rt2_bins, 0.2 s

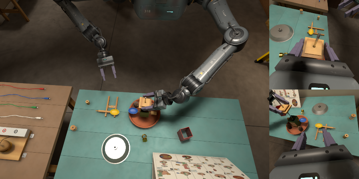R 453 -275 200, 77 28 -57, 34 -94 0, 56. L 595 -54 184, -3 -83 -56, -100 3 1, 67. Base. Camera 953 -59 995, -47 -7 -88, -9 100 -3

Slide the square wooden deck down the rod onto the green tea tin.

0 128 128 128 128 128 128 102 128 128 102 128 128 128 89 128 128 128
